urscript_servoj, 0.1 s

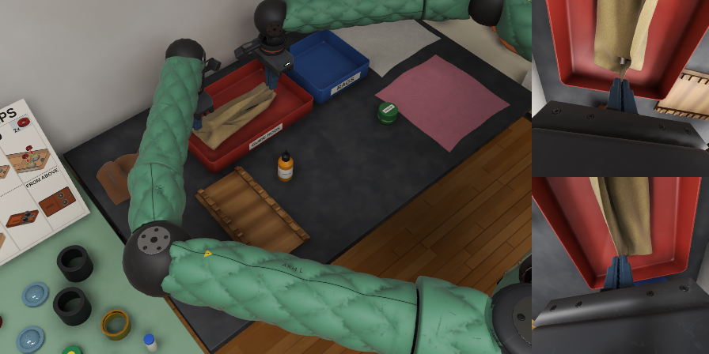R joints 88 18 -93 75 88 -85 -33, 911 24 80, 0 0 -100, 100 0 0, 2. L joints 86 40 -91 81 87 -86 -48, 918 257 80, 0 0 -100, -100 0 0, 2. Torso joints 667. Base. Camera 106 683 1091, 46 -37 -81, -62 -78 0
servoj([1.5347, 0.3188, -1.6252, 1.3146, 1.5423, -1.4854, -0.5714]) # right
rq_move(251) # right
servoj([1.5096, 0.6942, -1.5822, 1.4218, 1.5266, -1.5062, -0.8408]) # left
rq_move(251) # left
set_torso([0.667])
set_base([0.000, 0.000, 0.0000])

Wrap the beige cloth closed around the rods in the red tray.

rq_move(255) # right
rq_move(248) # left
set_base([0.000, 0.000, 0.0001])
